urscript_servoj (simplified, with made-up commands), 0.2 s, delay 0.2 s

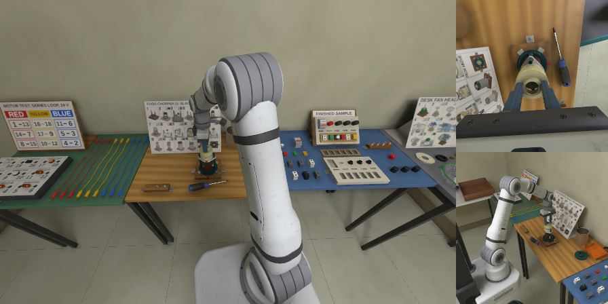R joints -13 26 100 0 54 113, 577 118 180, 0 1 -100, -98 18 0, 33. Torso joints 477. Base. Camera 3 133 710, 69 -15 -71, -21 -98 0
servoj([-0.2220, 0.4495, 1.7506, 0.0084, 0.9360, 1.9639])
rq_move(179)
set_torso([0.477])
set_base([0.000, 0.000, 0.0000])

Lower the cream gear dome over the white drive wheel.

servoj([-0.2211, 0.4563, 1.7553, 0.0083, 0.9249, 1.9625])
rq_move(255)
set_base([0.000, 0.000, -0.0002])
